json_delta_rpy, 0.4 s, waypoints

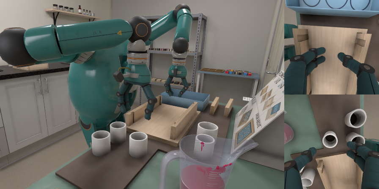R 374 -348 1010, -1 0 -100, -99 17 1, 71, tips 0 -45 145, 12 43 146, -12 43 146. L 371 47 971, -4 7 -100, 100 -1 -4, 28, tips 0 23 145, 12 -22 147, -12 -22 146. Base. Camera 631 -788 1214, -46 84 -28, 87 48 3

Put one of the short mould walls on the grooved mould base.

{"right": {"position": {"x": 0.2, "y": -0.1, "z": -0.1}, "grip": 0.57, "thumb": {"thumb_x": 0.0, "thumb_y": -0.4, "thumb_z": 0.4}, "index": {"index_x": 0.0, "index_y": 0.4, "index_z": 0.0}, "middle": {"middle_x": 0.0, "middle_y": 0.4, "middle_z": 0.0}}, "left": {"position": {"x": 114.7, "y": 120.7, "z": -1.4}, "rotation": {"roll": -2.5, "pitch": -1.7, "yaw": -0.5}, "thumb": {"thumb_x": 0.0, "thumb_y": -0.7, "thumb_z": -0.1}, "index": {"index_x": 0.0, "index_y": -0.1, "index_z": -0.1}, "middle": {"middle_x": 0.0, "middle_y": -0.1, "middle_z": -0.1}}}
